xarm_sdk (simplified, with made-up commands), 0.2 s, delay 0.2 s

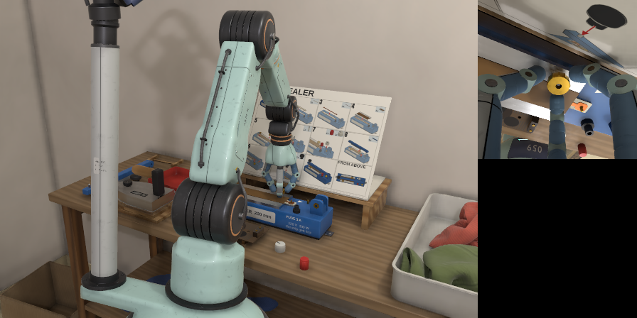R 448 -6 87, 3 0 -100, -28 -96 -1, 30, tips 0 -23 147, 20 11 146, -20 11 146. Base. Camera -791 -347 665, 87 33 -35, 35 -94 -1
arm.set_servo_cartesian([447.9, -6.1, 86.9, -179.7, -1.7, -16.0])
arm.set_gripper_position(181)
arm.move_thumb(0.0, -23.1, 146.8)
arm.move_index(20.3, 11.1, 146.4)
arm.move_middle(-20.4, 11.1, 146.4)
base.move(0.0, 0.0, 0.0)

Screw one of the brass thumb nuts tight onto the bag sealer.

arm.set_servo_cartesian([447.2, -7.2, 87.9, -181.5, -1.3, 36.5])
arm.set_gripper_position(187)
arm.move_thumb(0.0, -23.9, 146.8)
arm.move_index(20.4, 11.0, 146.4)
arm.move_middle(-20.8, 11.7, 146.3)
